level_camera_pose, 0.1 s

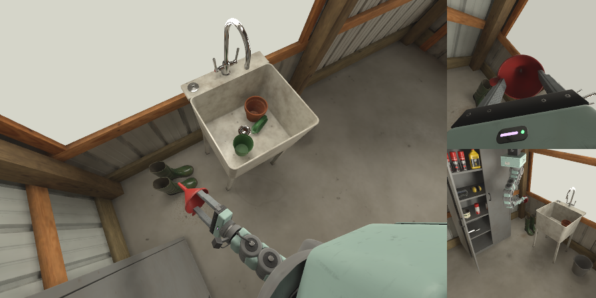R -97 747 70, -72 30 62, 20 -77 61, 83. Base. Camera 1734, 0 93 36, 100 0 0
R476687267428530562520423561083 B500500500

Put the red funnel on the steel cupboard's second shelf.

R476687267428530562520423561110 B461521575
